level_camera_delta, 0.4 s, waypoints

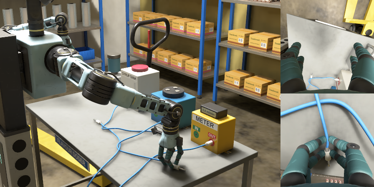R 108 752 1272, 0 100 0, 67 0 74, 1, tips 19 -8 131, 19 9 131, -19 12 130, -19 -12 129. L -423 540 2033, 0 100 0, 64 0 77, 112, tips 19 66 131, 19 -66 131, -19 -66 131, -19 66 131. Base. Camera 1568, 0 34 94, 100 1 0

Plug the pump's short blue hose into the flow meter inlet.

R501481501500496500500t500540465i500450442m500451449r500548450 L501500500500500500500 B500500500
